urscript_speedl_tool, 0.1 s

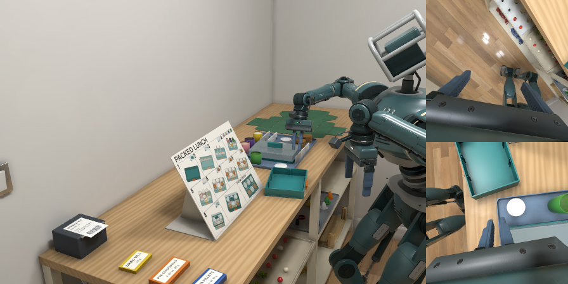R 341 656 1739, -15 92 -36, -93 -1 36, 14. L 394 530 1107, 0 100 1, -10 -1 99, 110. Base. Camera 751, -1 34 94, 100 3 0

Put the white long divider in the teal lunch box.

speedl(in_tool([-0.231, -0.008, -0.097, 0.02, -0.70, 0.23]), a=5) # right
rq_move(223) # right
speedl(in_tool([0.000, 0.000, 0.000, 0.00, 0.00, 0.00]), a=5) # left
rq_move(0) # left
set_base([0.000, 0.000, 0.00])
